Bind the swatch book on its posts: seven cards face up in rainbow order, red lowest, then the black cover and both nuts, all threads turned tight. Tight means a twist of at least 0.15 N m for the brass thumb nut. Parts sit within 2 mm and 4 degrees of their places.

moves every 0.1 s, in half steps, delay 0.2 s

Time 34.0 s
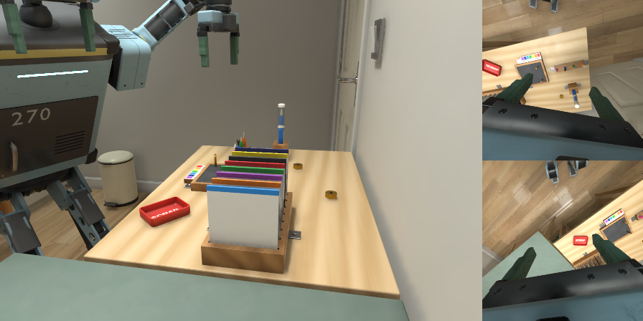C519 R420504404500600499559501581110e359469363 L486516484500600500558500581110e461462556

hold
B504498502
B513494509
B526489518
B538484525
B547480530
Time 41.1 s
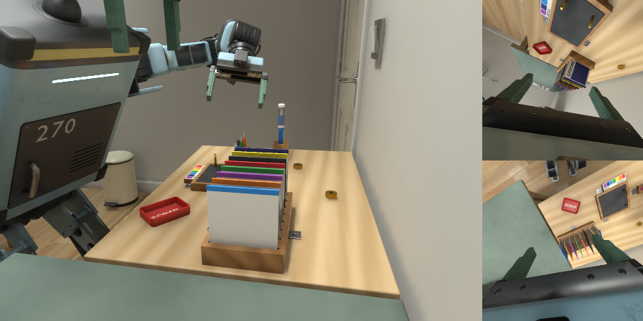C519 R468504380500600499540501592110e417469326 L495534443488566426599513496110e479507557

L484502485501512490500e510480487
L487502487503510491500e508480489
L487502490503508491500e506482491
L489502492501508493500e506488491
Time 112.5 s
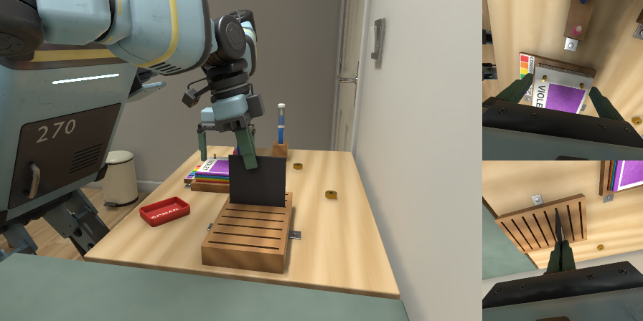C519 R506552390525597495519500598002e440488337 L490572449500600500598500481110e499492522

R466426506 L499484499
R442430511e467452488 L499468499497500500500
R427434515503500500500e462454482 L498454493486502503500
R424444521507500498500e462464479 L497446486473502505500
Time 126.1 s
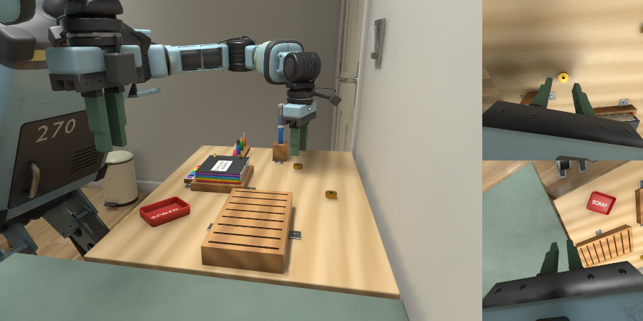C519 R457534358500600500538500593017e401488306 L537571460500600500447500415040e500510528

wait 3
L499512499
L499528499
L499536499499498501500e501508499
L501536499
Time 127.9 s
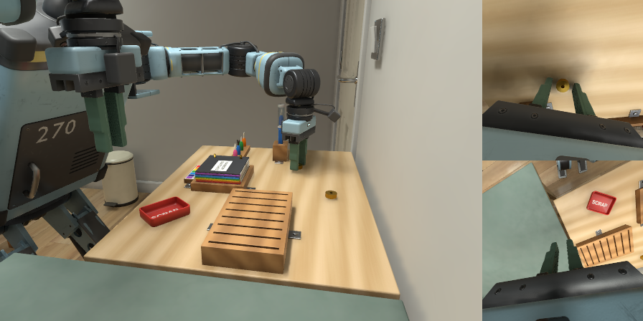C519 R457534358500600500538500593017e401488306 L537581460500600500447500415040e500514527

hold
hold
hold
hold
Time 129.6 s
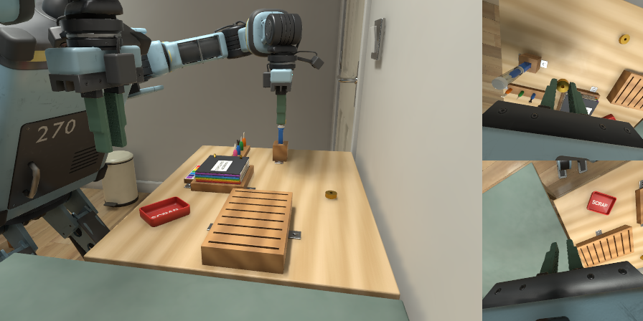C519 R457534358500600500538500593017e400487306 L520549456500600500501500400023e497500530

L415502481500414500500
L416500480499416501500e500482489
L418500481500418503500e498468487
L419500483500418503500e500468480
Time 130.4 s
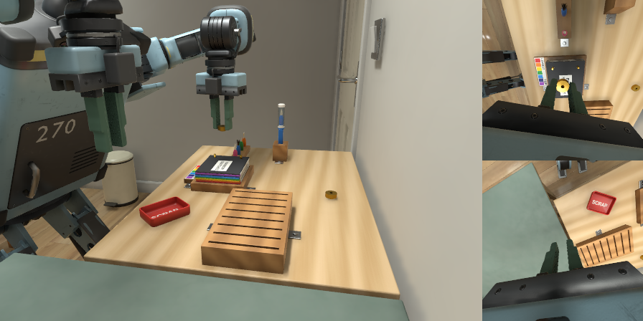C519 R457535358500600500538500593017e400488306 L483555448501600500596499473023e498492524

L496554499
L500538500
L499520501
hold
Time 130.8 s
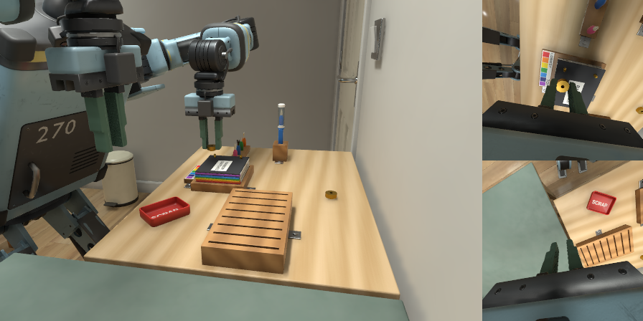C519 R457534358500600500538500593017e400488306 L481565448500600501598500479023e500497522

hold
hold
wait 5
L503498508
L505498518
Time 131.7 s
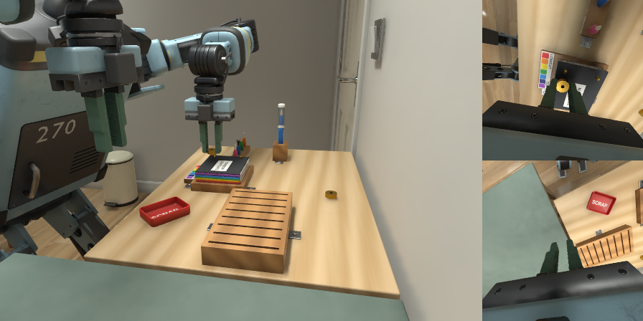C519 R457534358500600500538500593017e400488306 L481565448500600500598500479023e500497522

L505500524
L503502523
L503506514
L501508504
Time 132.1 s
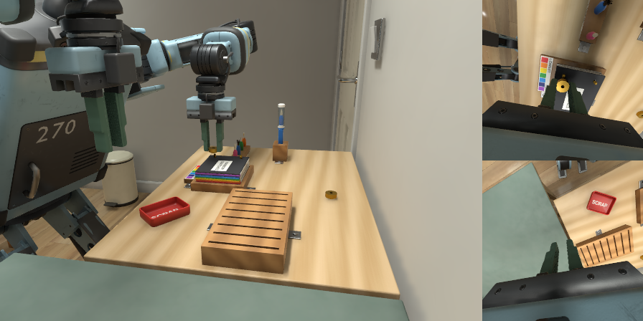C519 R457534358500600500538500593017e400488306 L482565452500600500598500479023e499498527

L501510501
L500510500e501500501
L500510500e501500501
L500510500
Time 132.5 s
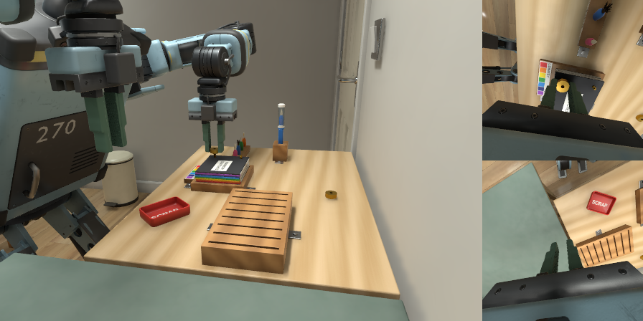C519 R457534358500600500538500593017e400487306 L482567453500600500598500479023e499499527

hold
hold
L500502500500536500500
L500500500499574499500e499500501
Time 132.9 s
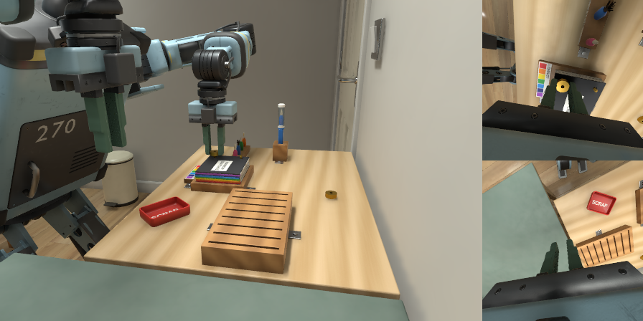C519 R457535358500600500538500593017e400487306 L482568453500600500598500479023e499499527

L500500500499590499500
L500500500500596500500
L501500499500598500500e501504501
L501500499499596499500
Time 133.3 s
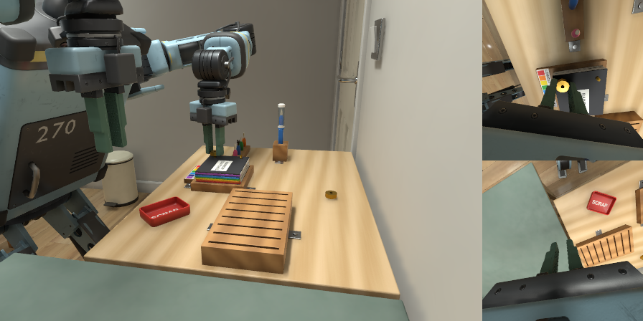C519 R457534358500600500538500593017e400487306 L482568453500600500573500431023e499500527

L501500499499596499500e499498499
L500500500500596500500
L500500500499596499500
L501500499499598499500e500502500
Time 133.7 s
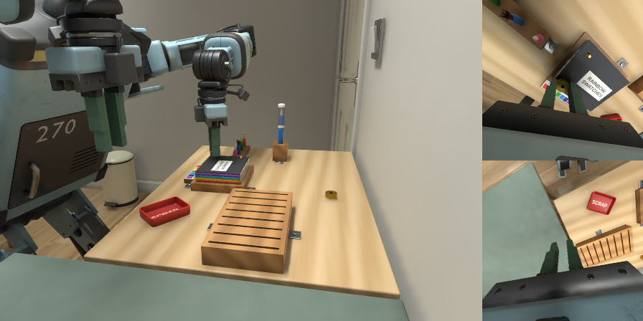C519 R457535358500600500538500593017e400488306 L483568453500600500499500400022e499500527

L500500497500598500500
L499500499500596500500
L499500499499596499500e500504503
L500500500499596499500
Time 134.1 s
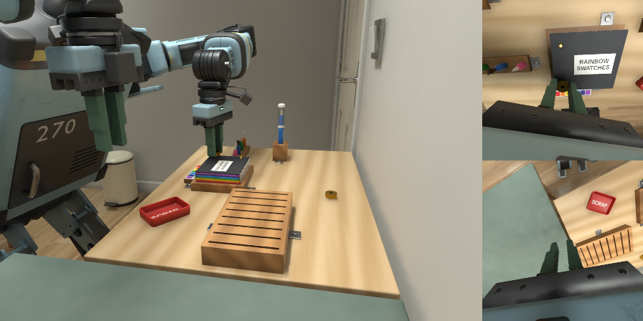C519 R457535358500600500538500593017e400487306 L483568453500600500432500427022e499502527

L500500500500594500500
L500500500500584500500e499496499
L500500500500550500500
L500500500500516500500
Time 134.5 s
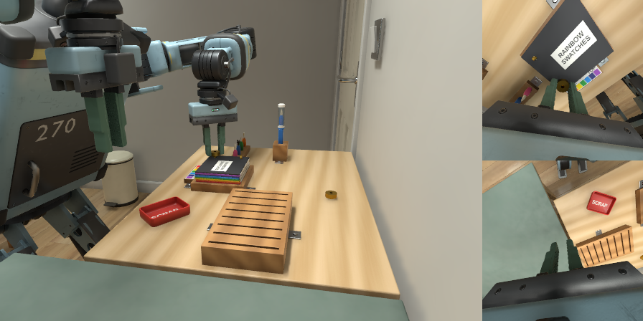C519 R457535358500600500538500593017e400488306 L482568453500600500402500481022e499502528

hold
L500500500500500500500
L500500500500498500511
L500500500500490500500
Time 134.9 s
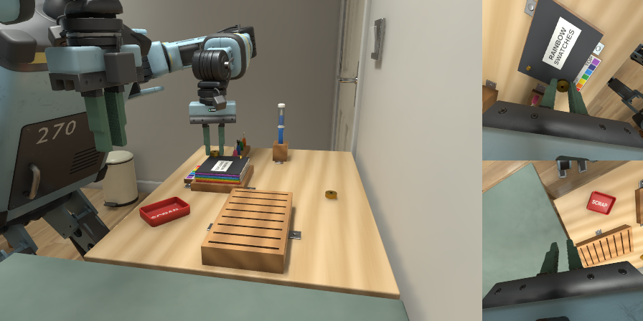C519 R457534358500600500538500593017e400488306 L482568453500600500400500495022e499501527

L499500501500474500500
L499500501500442500500
L500500500500412500500
L500500500500398500500e500494500
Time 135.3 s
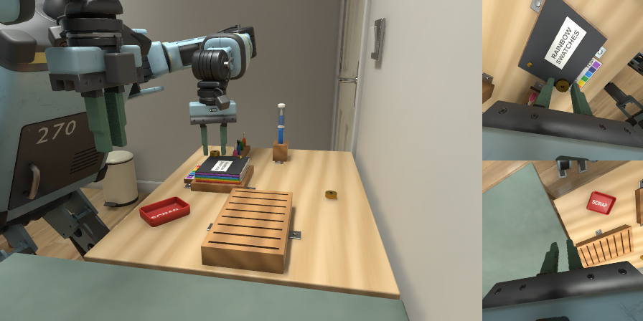C519 R457534358500600500538500593017e400488306 L482568453500600500404500472033e499502528

L500500500500396500500
L500500500500396500500
L500502500499394501500e499496501
L500500500499394501500
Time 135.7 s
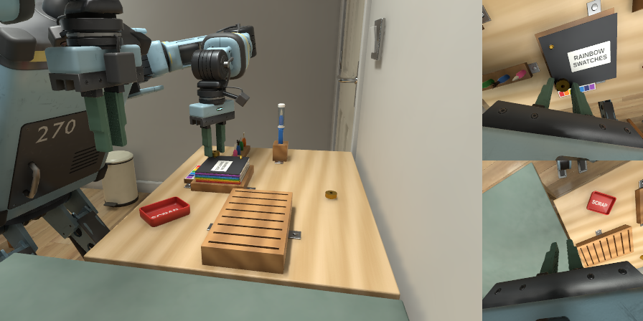C519 R457535358500600500538500593017e400488306 L482568453500600500452500412033e499501527

L500500500501396501500
L500500500501396501500e500494497
L500500500500396500500
L500498500500396500500
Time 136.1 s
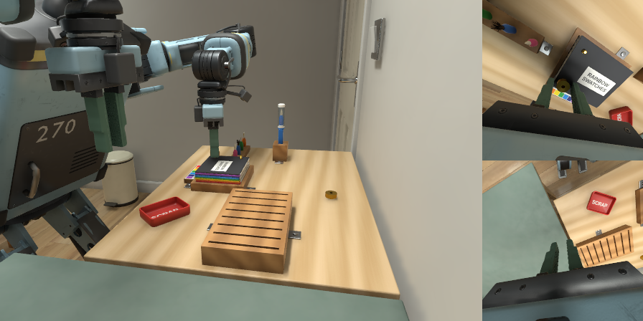C519 R457535358500600500538500593017e400488306 L482569453500600500530500405033e499500527

L500500500500396500500e500496497
L500502500500396500500
L500500500500396500500
L500500500500396500500e500496500
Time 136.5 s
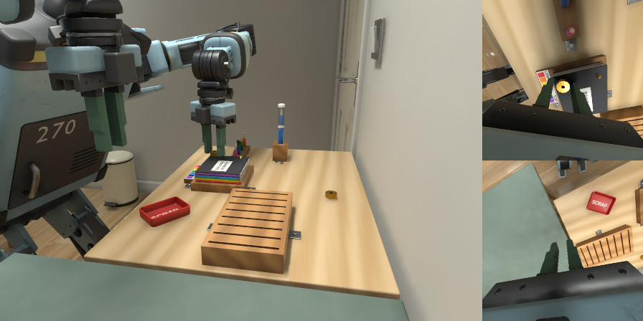C519 R457534358500600500538500593017e400487306 L482568453500600500589500454033e499500527

L500500500500396500500
L500500500499396501500e497490497
L500500500499396501500
L500498500500394500500
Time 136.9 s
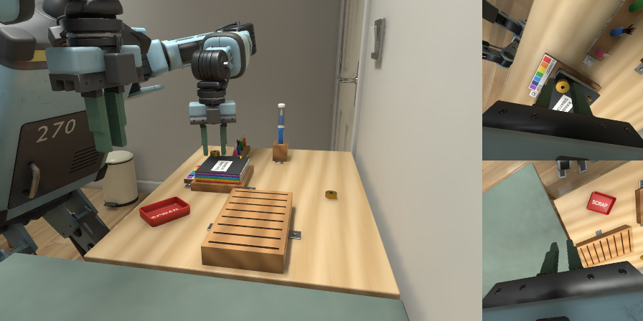C519 R457534358500600500538500593017e400487306 L482569453500600500595500531033e499499527

L500500500500394500500
L500500500500396500500e500496500
L500500500500396503500
L500500500499396501500e497490497
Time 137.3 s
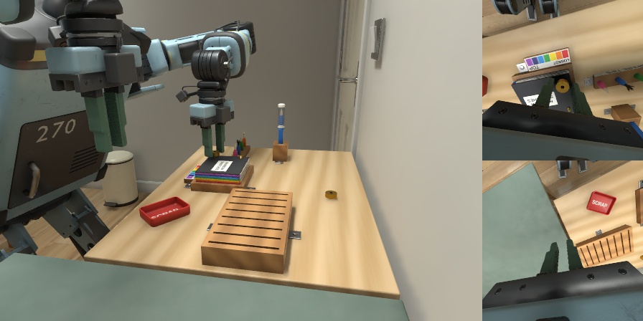C519 R457534358500600500538500593017e400487306 L482568453500600500534500594033e499498527

L500500500500396500500
L500500500500396500500
L500500500500398500500
L500500500500416500500e499492499
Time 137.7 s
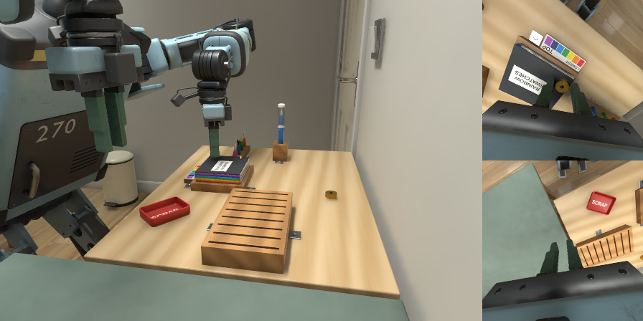C519 R457534358500600500538500593017e400487306 L482568453500600500457500590033e498497527

L500500500500438500500
L500500500500466500500
hold
L500500500
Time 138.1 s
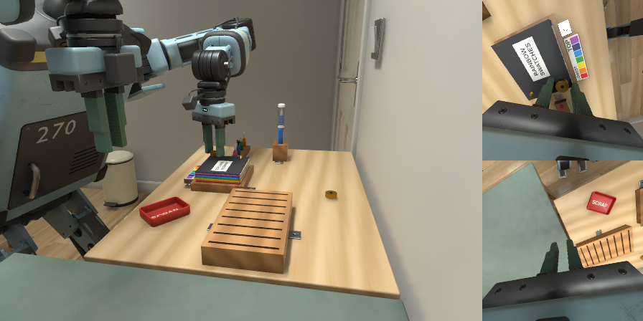C519 R457534358500600500538500593017e400488306 L482568453500600500426500568033e498496527

L500500500500500500478
hold
hold
hold
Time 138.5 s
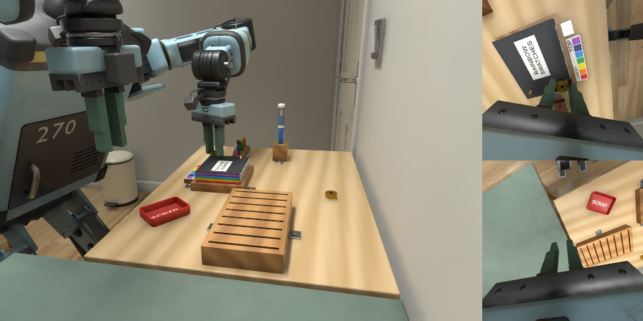C519 R457534358500600500538500593017e400488306 L482568453500600500426500567023e498496527

L500500500500506500500
L500500500500540500500
L500500500500576500500
L500500500500596500500e500500500
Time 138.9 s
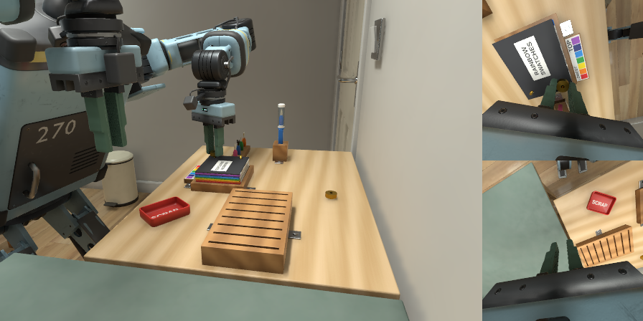C519 R457534358500600500538500593017e400488306 L482568453500600500435500576022e498497527

L500500500500602500500
L500500500500604500500
L500500500500604500500e501506501
L500500500500604500500
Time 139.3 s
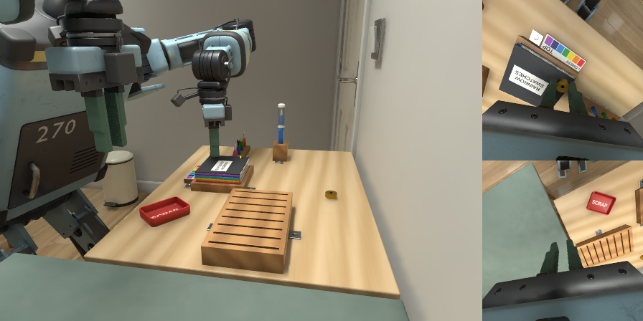C519 R457535358500600500538500593017e400487306 L482568453500600500515500599022e499498527

L500500500500606500500e500500500
L500500500500606500500
L500500500499604499500
L500500500499604499500e500504500
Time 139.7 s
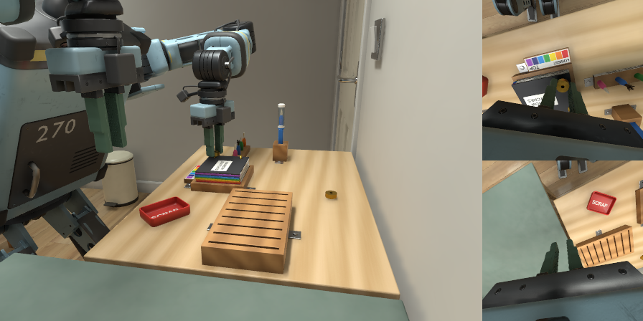C519 R457535358500600500538500593017e400488306 L482568453500600500575500566022e499498527

L500500500500604500500
L500500500500604500500e500500500
L500500500499606499500
L500500500499606499500
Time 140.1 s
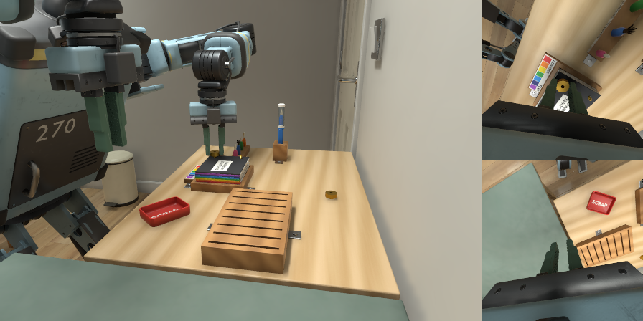C519 R457535358500600500538500593017e400487306 L482568453500600500600500493022e499499527

L500500500499604499500e499498499
L500500500500604497500
L500500500500604497500
L500500500500604500500
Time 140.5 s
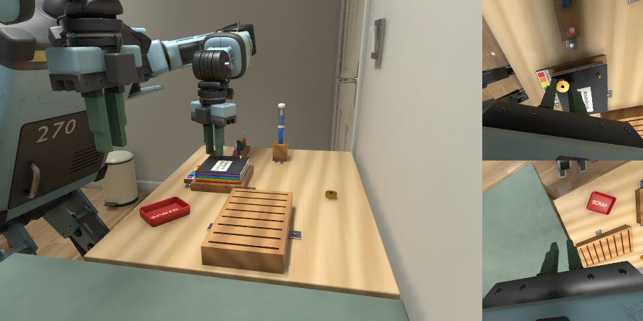C519 R457534358500600500538500593017e400488306 L482568453500600500556500417022e499500527

L500500500500606500500e500500500
L500500500499606499500
L500500500499604499500
L500500500500604500500e500502500
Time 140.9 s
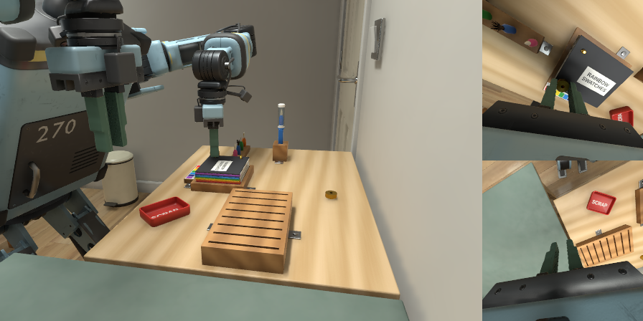C519 R457534358500600500538500593017e400487306 L482569453500600500480500402022e499501527

L500500500500604500500
L500500500499604499500
L500500500500604500500e500500500
L500500500500600500500
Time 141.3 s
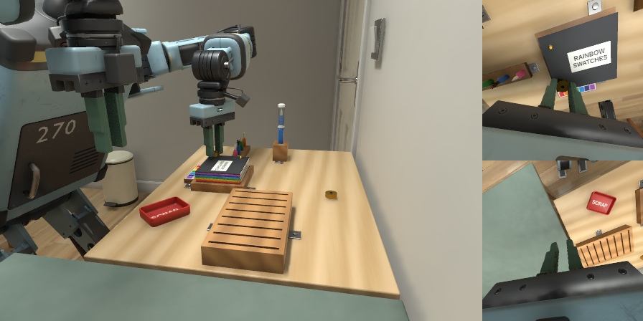C519 R457534358500600500538500593017e400488306 L482569453500600500422500438022e499502528

L500500500500590500500
L500500500500556500500
hold
hold
